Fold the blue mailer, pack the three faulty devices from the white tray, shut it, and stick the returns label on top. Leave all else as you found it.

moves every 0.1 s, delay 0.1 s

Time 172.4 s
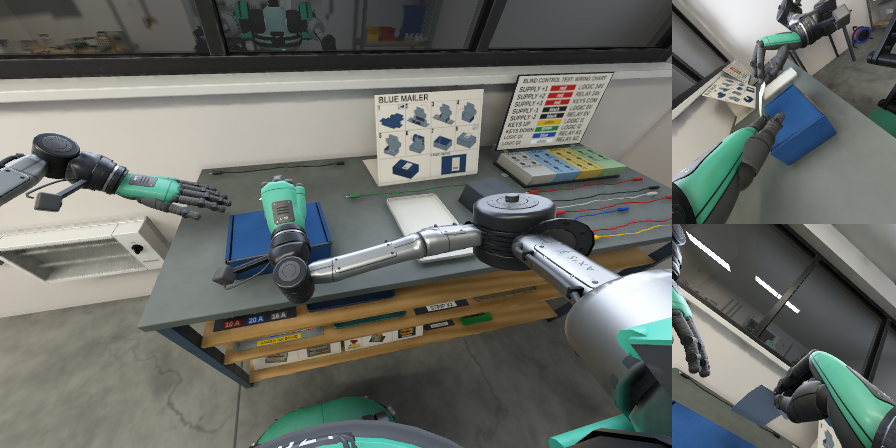C545 R469574346479551584487414549000t515541624i521551625m504552625r488546621l472549610e567558308 L415592343514599504404514475030t556396575i527357597m504346602r482355598l460377585e385547256 E488541

Rt503514495m500495498
hold
R501505499
R503515497
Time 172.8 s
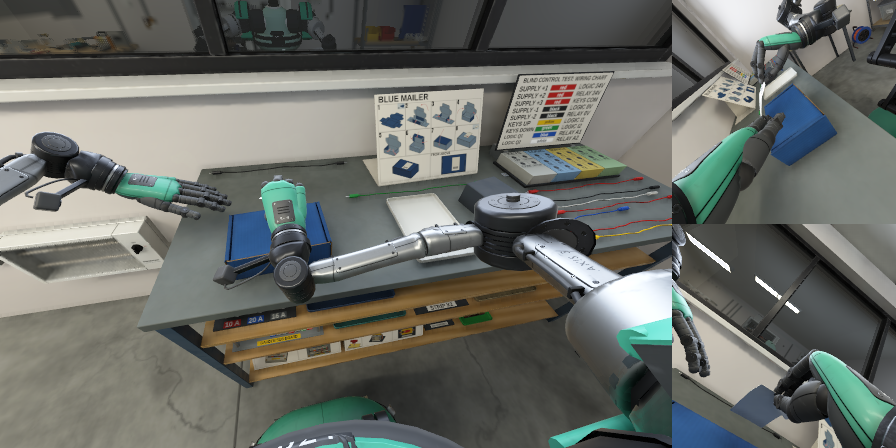C545 R469574346478551584487414549000t516540624i521551625m504552625r488546621l472549610e567558308 L415591343514599504404514475030t556396575i527357597m504346602r482355598l460377585e385547255 E488541

R504522495500501500500
R504523492
R503521491
R502520490
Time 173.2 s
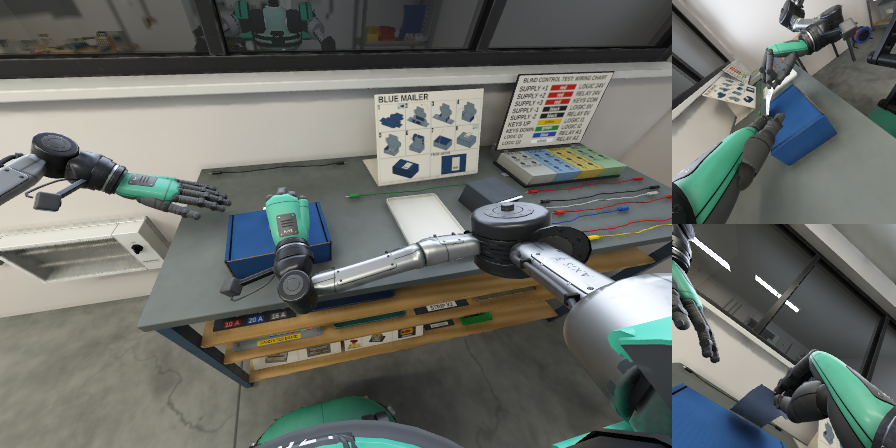C545 R471582344479550584488414549000t516540624i521551625m504552625r488546621l472549610e567562306 L415592343514599504404514475030t556396575i527357597m504346602r482355598l460377585e385547255 E488541

R502517491e497506497 L506502501
R502516491 L518507505500500498500
R502515492 L531513508501500496500
R502516492 L541517511502501495500
